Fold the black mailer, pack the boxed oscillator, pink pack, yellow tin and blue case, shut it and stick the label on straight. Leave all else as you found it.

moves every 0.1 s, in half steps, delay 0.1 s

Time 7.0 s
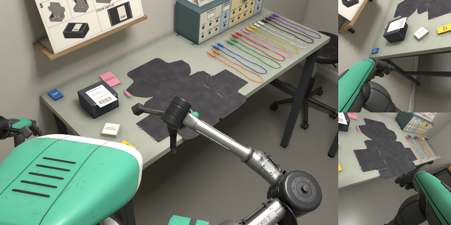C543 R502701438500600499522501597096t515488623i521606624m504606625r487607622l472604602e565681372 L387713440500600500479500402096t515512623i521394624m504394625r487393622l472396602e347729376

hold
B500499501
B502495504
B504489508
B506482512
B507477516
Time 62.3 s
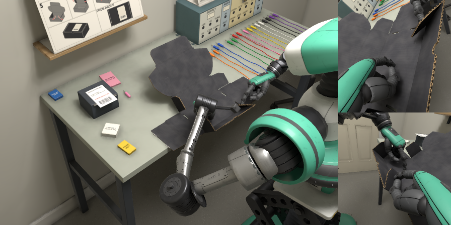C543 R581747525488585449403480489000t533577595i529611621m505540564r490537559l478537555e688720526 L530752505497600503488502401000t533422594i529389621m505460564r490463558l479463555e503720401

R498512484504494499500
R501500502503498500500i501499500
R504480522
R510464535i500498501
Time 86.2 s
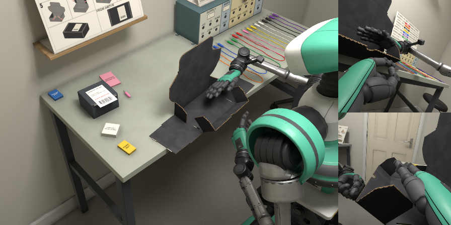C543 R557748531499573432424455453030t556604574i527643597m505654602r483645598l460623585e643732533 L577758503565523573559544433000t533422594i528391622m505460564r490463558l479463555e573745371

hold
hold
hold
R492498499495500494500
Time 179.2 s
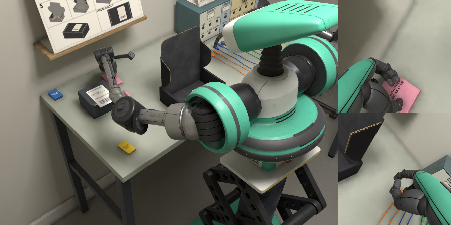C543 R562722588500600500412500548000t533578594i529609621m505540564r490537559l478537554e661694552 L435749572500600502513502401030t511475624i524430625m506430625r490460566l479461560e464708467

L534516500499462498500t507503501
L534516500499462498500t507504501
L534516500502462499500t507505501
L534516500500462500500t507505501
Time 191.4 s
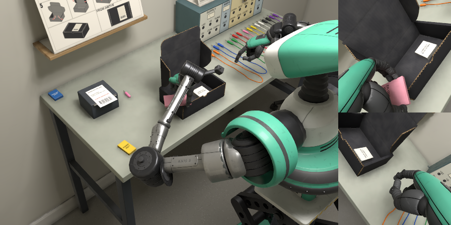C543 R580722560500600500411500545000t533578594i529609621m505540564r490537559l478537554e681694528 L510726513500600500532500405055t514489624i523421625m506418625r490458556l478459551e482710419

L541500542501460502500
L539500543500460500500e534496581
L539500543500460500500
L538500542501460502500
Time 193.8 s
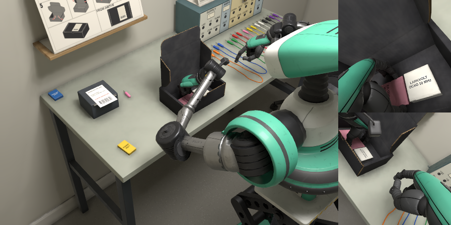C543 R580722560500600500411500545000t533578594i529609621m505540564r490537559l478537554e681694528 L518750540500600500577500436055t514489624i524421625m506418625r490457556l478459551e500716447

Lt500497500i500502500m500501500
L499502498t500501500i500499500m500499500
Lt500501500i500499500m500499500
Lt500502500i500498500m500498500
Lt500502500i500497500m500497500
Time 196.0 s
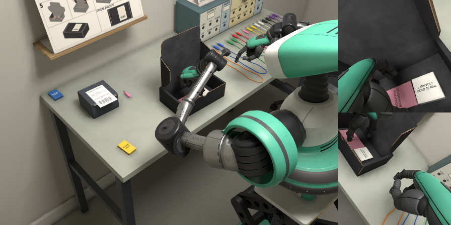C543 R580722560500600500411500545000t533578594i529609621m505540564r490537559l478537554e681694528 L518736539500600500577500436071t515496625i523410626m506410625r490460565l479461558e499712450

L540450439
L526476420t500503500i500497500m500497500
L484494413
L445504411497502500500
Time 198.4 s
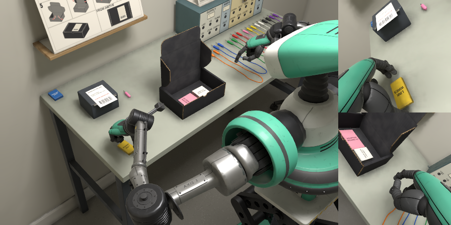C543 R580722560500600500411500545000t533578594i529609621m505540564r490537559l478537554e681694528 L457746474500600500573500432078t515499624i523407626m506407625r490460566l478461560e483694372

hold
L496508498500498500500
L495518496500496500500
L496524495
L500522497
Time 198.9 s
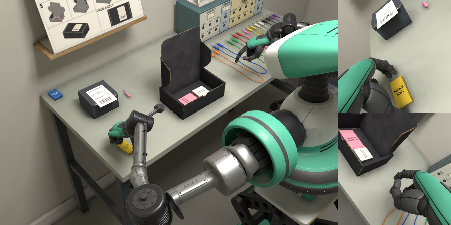C543 R580722560500600500411500545000t533578594i529609621m505540564r490537559l478537554e681694528 L456749474500600500574500433078t515499624i523407626m506407625r490460566l478461560e483694372

L500512500
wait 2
Lm500499501
Lt500495500i500504500m500505501
hold
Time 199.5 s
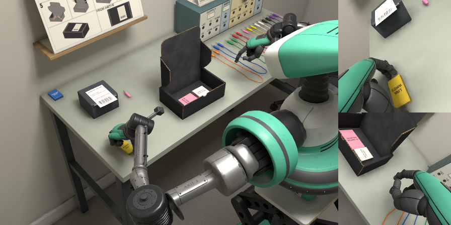C543 R580722559500600500411500545000t533578594i529609621m505540564r490537559l478537554e681694528 L456751474499600500574501433077t515499624i523407626m506408625r490460566l478461560e483695372

L502504499i500504500m500505500
Lt500496500i500504500m500505500
Lt500496500i500504500m500505500
Lt500496500i500504500m500505500
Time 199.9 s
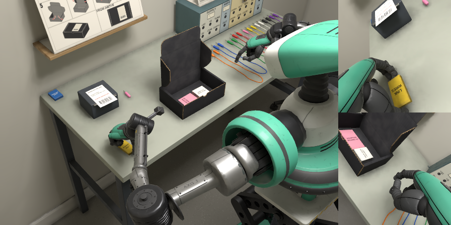C543 R580722560500600500411500545000t533578594i529609621m505540564r490537559l478537554e681694528 L456751474499600500574501433069t515495624i523411626m506411625r490460566l478461560e483695372

Lt500496500i500504500m500505500
Lt500496500i500504500m500505500
Lt500496500i500505500m500505500
Lt500495500m500505500
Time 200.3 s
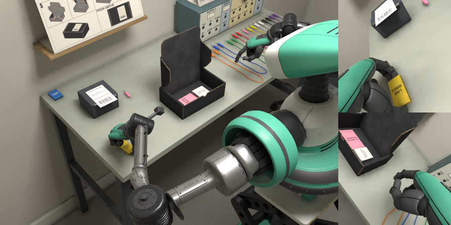C543 R580722559500600500411500545000t533578594i529609621m505540564r490537559l478537554e681694528 L456751474499600500574501433061t515491624i523416625m506415625r490460566l478461560e483695372

Lt500501500i501500500m500501500
Lt500495500i500501500m500501500r500500499l500500499
Lt500490500i500504500m500503500r500500497l501500497
Lt501486499i499506499m500505499
Lr500500497
Lt501487499i500507500m500507499r500500497l501500497
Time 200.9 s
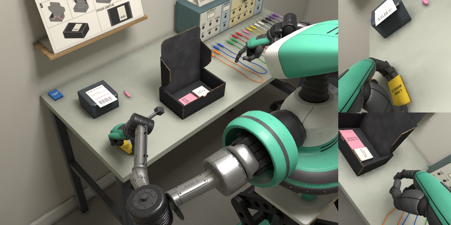C543 R581722559500600500411500545000t533578594i529609621m505540564r490537559l478537554e681694528 L456751474499600500574501433058t515490624i523417625m506417625r490460564l479461557e483694372

hold
Lr500500497
Lr500500497l500500498
L504498502
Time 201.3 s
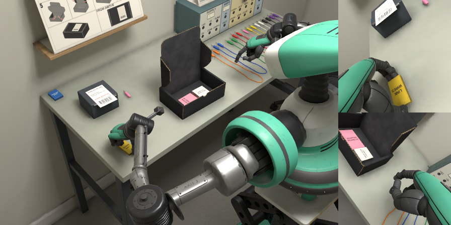C543 R580722559500600500411500545000t533578594i529609621m505540564r490537559l478537554e681694528 L456751474499600500574501433058t515490624i524417625m506417625r491460561l479461555e483694372

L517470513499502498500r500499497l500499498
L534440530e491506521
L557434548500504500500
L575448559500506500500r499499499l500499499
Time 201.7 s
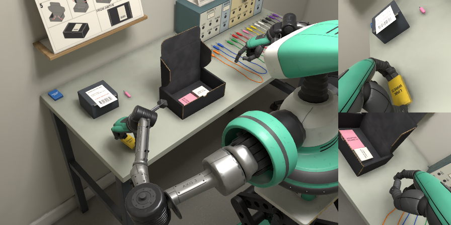C543 R580721559500600500411500545000t533578594i529609621m505540564r490537559l478537554e681694528 L460743477500600500574500432058t515490624i524417626m506417625r491459558l479460552e482695373

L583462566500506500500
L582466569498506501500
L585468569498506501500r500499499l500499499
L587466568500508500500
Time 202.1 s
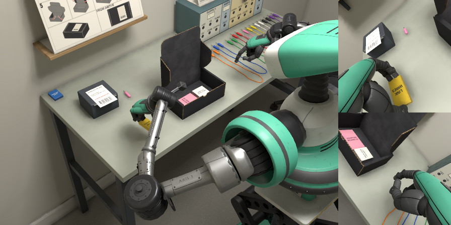C543 R580722559500600500411500545000t533578594i529609621m505540564r490537559l478537554e681694528 L477736491500600500571500429058t515490624i524417626m506417625r490459557l479459552e480705388

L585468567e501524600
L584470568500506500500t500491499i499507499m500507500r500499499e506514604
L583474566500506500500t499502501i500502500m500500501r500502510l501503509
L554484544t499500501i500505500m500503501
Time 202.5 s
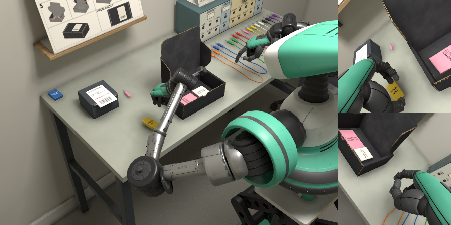C543 R580722559500600500411500545000t533578594i529609621m505540564r490537559l478537554e681695528 L494729504500600500568500426035t516475623i523426625m506426624r490458556l478458551e480711409

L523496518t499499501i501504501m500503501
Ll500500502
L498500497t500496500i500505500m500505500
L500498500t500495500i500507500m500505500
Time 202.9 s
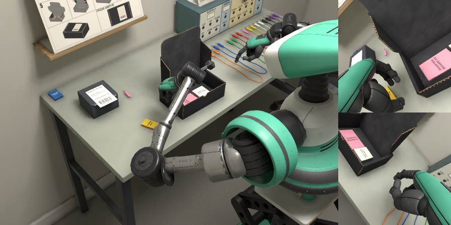C543 R580722559500600500411500545000t533578594i529609621m505540564r490537559l478537554e681694528 L499728508500600500567499426030t515475625i524430626m506429625r490460566l479461560e482712418

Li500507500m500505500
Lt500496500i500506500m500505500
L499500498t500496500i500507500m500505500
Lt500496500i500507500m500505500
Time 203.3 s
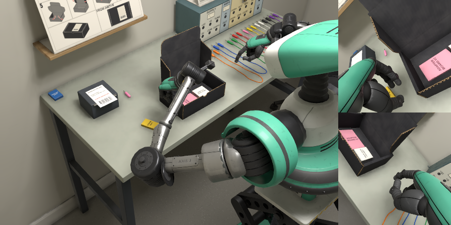C543 R580722560500600500411500545000t533578594i529609621m505540564r490537559l478537554e681694528 L499728509500600500567499426019t515470625i524438626m506435625r490460566l479461560e482712418

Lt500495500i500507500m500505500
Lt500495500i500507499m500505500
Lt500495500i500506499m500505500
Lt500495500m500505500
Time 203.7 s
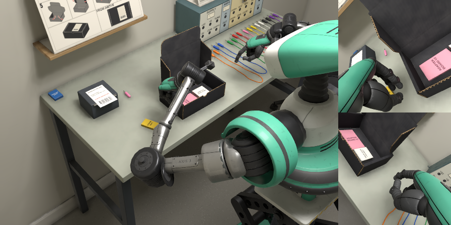C543 R580722560500600500411500545000t533578594i529609621m505540564r490537559l478537554e681694528 L499728508500600500567500426006t515464625i524447626m506441625r490460566l479461560e482712418

Li500501500m500503500
L482508496500492500500t500506500i500489500m500494500
L453522490500478500500t500513500i501483500m500488500
L429532484501470502500t500518500i500482501m500484500
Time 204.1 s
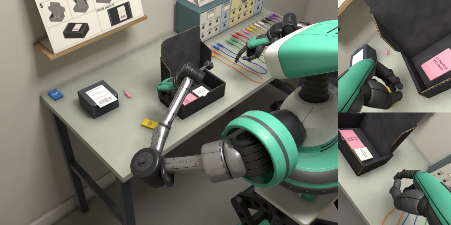C543 R580722560500600500411500545000t533578594i529609621m505540564r490537559l478537554e681694528 L497729508500600500569499428006t515464625i524445625m506441625r490460566l479461560e482712417

L421534483501466502500t500519500i499483500m500482500
L424536484501468502500t500519500i499481500m500482500
L432542485500470500500t500519500i499480500m500481500
L447548489501476502500t500516500i500482500m500485500
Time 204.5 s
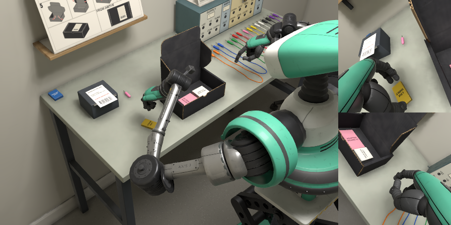C543 R580722559500600500411500545000t533578594i529609621m505540564r490537559l478537554e681694528 L482736505500600500584500446051t515486625i524421626m506419626r490460566l479461560e482713412

L468556493501486502500
L488544497498494501500
L497522500
L500504500m500499500
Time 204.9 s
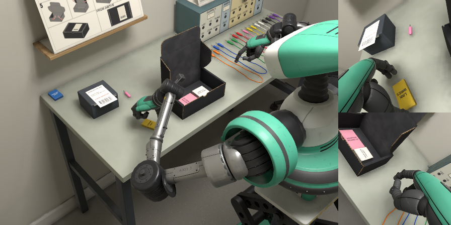C543 R580722559500600500411500545000t533578594i529609621m505540564r490537559l478537554e681694528 L476746503500600500589500454077t515499625i524407626m506407626r490460566l479461560e483715409

hold
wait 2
L502500499
L505506496500498500500
L506512495500496500500
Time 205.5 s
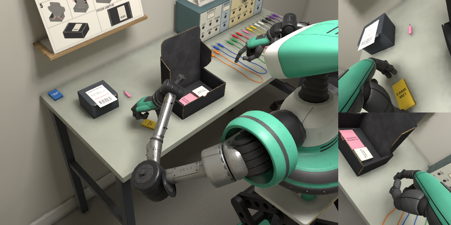C543 R580722560500600500411500545000t533578594i529609621m505540564r490537559l478537554e681694528 L476746503500600500589500454078t515500625i524407626m506407626r490460566l479461560e483716409

L506516495
L503518498e499498496
L500518500
L500514500
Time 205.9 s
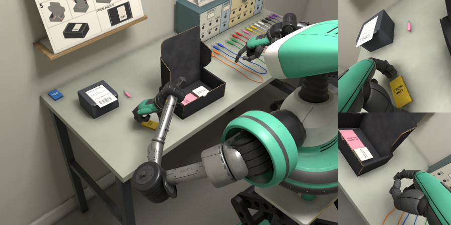C543 R580722560500600500411500545000t533578594i529609621m505540564r490537559l478537554e681694528 L477749503500600500589500455078t515500625i524407626m506407626r490460566l479461560e483716408

L500510500
hold
Lt500501500
Lt500496500i500502500m500503500r500500499l500500499
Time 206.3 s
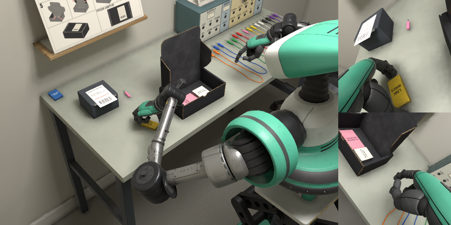C543 R581722559500600500411500545000t533578594i529609621m505540564r490537559l478537554e681694528 L477751503499600500589501455078t515500625i524407626m506407625r490460566l479461560e483716408

Lt500491501i500504501m500505500r500500497l500500497
Lt500488501i500505501m500506500l501500497
Lt500488500i500505500m500506500r500500497
L499504498r500500497l501499497
Lt500491500i500504500m500503500
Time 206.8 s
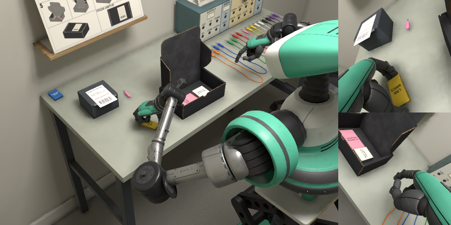C543 R581722559500600500411500545000t533578594i529609621m505540564r490537559l478537554e681694528 L477751503500600500589500455066t515493625i524412626m506413625r490460563l479461557e483716408

L499504498500500500500t500490499i500505499m500506499r500500497
Lt500490499i500506499m500506499r500500497l500500498
Lt501490499i500506499m500506499l500500498
L507484500500502500500t501488499i500507500m500507500r500499497l500500498
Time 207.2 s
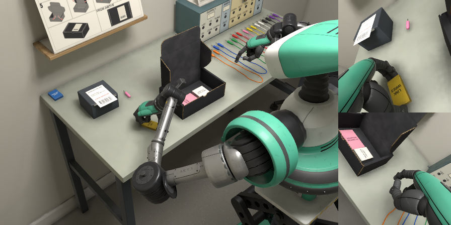C543 R581722559500600500411500545000t533578594i529609621m505540564r490537559l478537554e681694528 L477751503500600500589500455059t515489625i524416625m506416625r490460559l479460554e483716408

L522450499500504500500m500507500l500499498
L544424500501510502500t500487499
L569424499501516502500i499506500m500507499r499499499
L587436501500520500500l500499499
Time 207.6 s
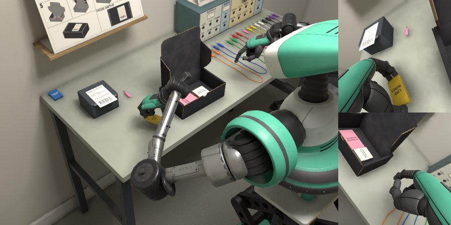C543 R580722560500600500411500545000t533578594i529609621m505540564r490537559l478537554e681694528 L483741503500600500587500451058t515489625i524416625m506417625r490459557l479459551e483715409

L592444505499520498500
L592452517499522498500t501487499r500498499
L591458533500524500500e511492569
L584468551500524500500
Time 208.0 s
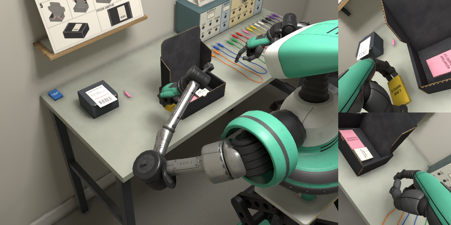C543 R580722559500600500411500545000t533578594i529609621m505540564r490537559l478537554e681694528 L501730505500600500579500439058t515489625i524416626m506417625r490458556l478458551e484715417

L575480566498524501500
L568492579499524498500
L563496587500524500500
L548500569502520499500
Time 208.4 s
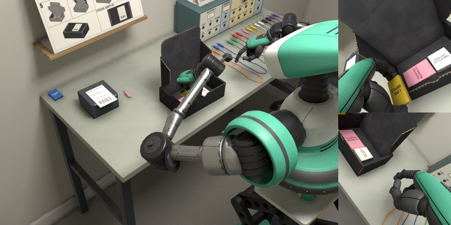C543 R580722560500600500411500545000t533578594i529609621m505540564r490537559l478537554e681695528 L516726519500600499567499426058t515489625i524416626m506417625r490457556l478458550e488713434

L524500537
L504500509
hold
hold
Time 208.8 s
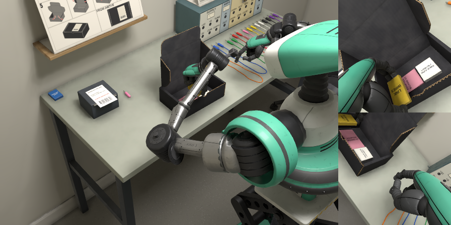C543 R580722560500600500411500545000t533578594i529609621m505540564r490537559l478537554e681695528 L521726526500600500562500422058t515489625i524416626m506417625r490457556l478458550e492712441

L481508521
L465518543e500490507
L461532548
L469546540
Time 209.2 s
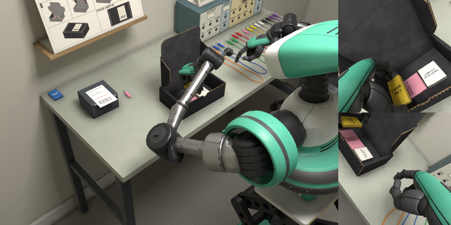C543 R580721560500600500411500545000t533578594i529609621m505540564r490537559l478537554e681694528 L517729531500600500562499422058t515489625i524416626m506417625r490457556l478458550e492712442

L482562523
L491568509
L497564500
L499550498
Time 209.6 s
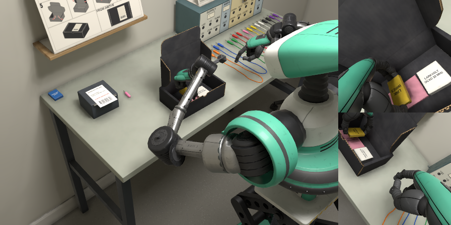C543 R580722560500600500411500545000t533578594i529609621m505540564r490537559l478537554e681694528 L513741536500600500562499422058t515489625i524416626m506417625r490457556l478458550e494715441

L500536500
L502528499
hold
Lt500490499i500504500m500505499
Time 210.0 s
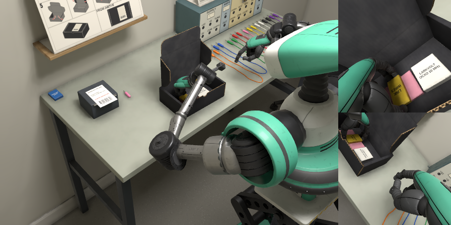C543 R580722560500600500411500545000t533578594i529609621m505540564r490537559l478537554e681694528 L513748536500600500562500422058t515489625i524417626m506417625r490457556l478458550e495718439

Lt500497500i500501500m500502500
L500504500t500501500i500499500m500499500
Lt500501500i500499500m500499500
Lt500502500i500498500m500498500
Lt500502500i500497500m500497500
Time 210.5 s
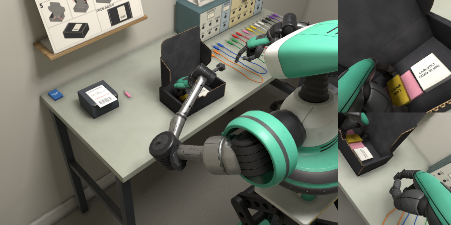C543 R580722560500600500411500545000t533578594i529609621m505540564r490537559l478537554e681694528 L513749536500600500562500422061t515491624i524415626m506416625r490457556l478458550e495718439

Lt500506500i500494500m500494500r500501501l500501501
Lt500507500m500494500r500501502l500501503
Lt500505500i500496500r500502506l500502506
Lr500501504
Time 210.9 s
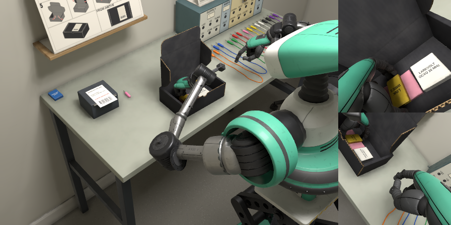C543 R580722560500600500411500545000t533578594i529609621m505540564r490537559l478537554e681694528 L513749535500600500562500422073t515497625i524409626m506409625r490458557l478459552e495718439

Lr500503504
Lr500502503l501500502
Lr500501503l501500502
Lr500500502
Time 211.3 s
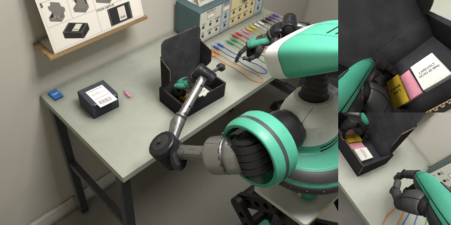C543 R580722560500600500411500545000t533578594i529609621m505540564r490537559l478537554e681694528 L513749536500600500562500422075t515498624i524408626m506409625r490461563l478461557e495718439

Lr500500502l500500502
Lr500500502
L500488500r500499501
L500470500r500499501
L500448500
L500430500e492468516
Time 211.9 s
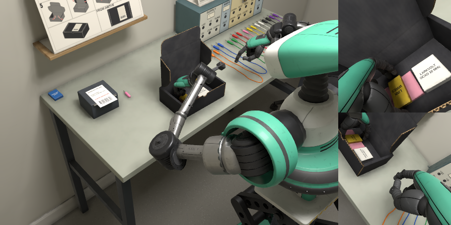C543 R580722560500600500411500545000t533578594i529609621m505540564r490537559l478537554e681694528 L513746536500600500562500422075t515498624i524408626m506409625r490460565l478461559e495718439

L503420493e490464517
L511420482
L526436461
L540456439
